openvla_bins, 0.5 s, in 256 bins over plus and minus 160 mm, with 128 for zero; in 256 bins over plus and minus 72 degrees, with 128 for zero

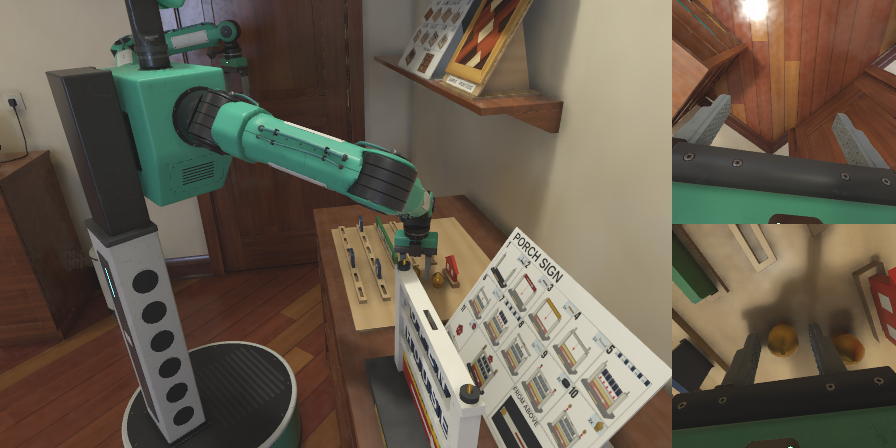R 218 135 1220, 5 90 44, 97 6 -22, 52. L -363 -488 1638, 5 90 44, -67 -30 68, 110. Base. Camera 705, -5 -89 -44

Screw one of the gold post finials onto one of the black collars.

128 128 128 128 128 128 43 128 128 128 128 128 128 255 128 128 128
